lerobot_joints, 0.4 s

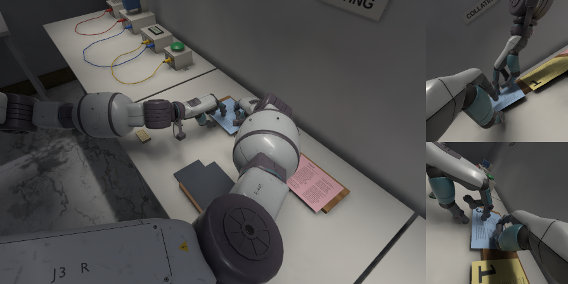R joints 79 20 -77 57 95 -37 -41, 869 32 796, 8 15 -98, 48 86 18, 0, tips 44 96 117, 40 135 149, 8 50 80. L joints 41 28 -43 97 -21 -47 62, 798 109 813, 54 -2 -84, -84 2 -54, 16, tips 22 -33 153, 23 -85 155, 9 -54 92. Torso joints 512. Base. Camera 366 -424 1453, 41 53 -75, 79 -61 0
{"right_j1.pos": 79.3, "right_j2.pos": 20.0, "right_j3.pos": -77.1, "right_j4.pos": 57.4, "right_j5.pos": 95.5, "right_j6.pos": -36.6, "right_j7.pos": -41.4, "right_grip.pos": 0, "right_thumb_x.pos": 43.9, "right_thumb_y.pos": 95.8, "right_thumb_z.pos": 116.9, "right_index_x.pos": 39.7, "right_index_y.pos": 135.5, "right_index_z.pos": 149.4, "right_middle_x.pos": 7.7, "right_middle_y.pos": 49.8, "right_middle_z.pos": 80.0, "left_j1.pos": 40.8, "left_j2.pos": 27.7, "left_j3.pos": -43.2, "left_j4.pos": 96.9, "left_j5.pos": -20.9, "left_j6.pos": -46.6, "left_j7.pos": 62.1, "left_grip.pos": 14, "left_thumb_x.pos": 21.6, "left_thumb_y.pos": -32.9, "left_thumb_z.pos": 153.2, "left_index_x.pos": 22.7, "left_index_y.pos": -84.8, "left_index_z.pos": 154.9, "left_middle_x.pos": 8.6, "left_middle_y.pos": -54.1, "left_middle_z.pos": 92.5, "t1.pos": 512.3, "forward.pos": 0.0, "left.pos": 0.0, "turn_left.pos": 0.0}

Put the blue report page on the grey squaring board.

{"right_j1.pos": 79.2, "right_j2.pos": 19.9, "right_j3.pos": -77.1, "right_j4.pos": 57.2, "right_j5.pos": 95.4, "right_j6.pos": -36.7, "right_j7.pos": -41.5, "right_grip.pos": 0, "right_thumb_x.pos": 43.8, "right_thumb_y.pos": 95.7, "right_thumb_z.pos": 117.1, "right_index_x.pos": 40.8, "right_index_y.pos": 135.5, "right_index_z.pos": 149.4, "right_middle_x.pos": 7.6, "right_middle_y.pos": 49.4, "right_middle_z.pos": 80.7, "left_j1.pos": 41.6, "left_j2.pos": 27.3, "left_j3.pos": -43.1, "left_j4.pos": 95.7, "left_j5.pos": -20.5, "left_j6.pos": -46.0, "left_j7.pos": 61.8, "left_grip.pos": 14, "left_thumb_x.pos": 21.2, "left_thumb_y.pos": -31.8, "left_thumb_z.pos": 152.9, "left_index_x.pos": 22.9, "left_index_y.pos": -85.1, "left_index_z.pos": 154.9, "left_middle_x.pos": 8.6, "left_middle_y.pos": -54.1, "left_middle_z.pos": 91.7, "t1.pos": 512.2, "forward.pos": 0.1, "left.pos": 0.0, "turn_left.pos": 0.0}
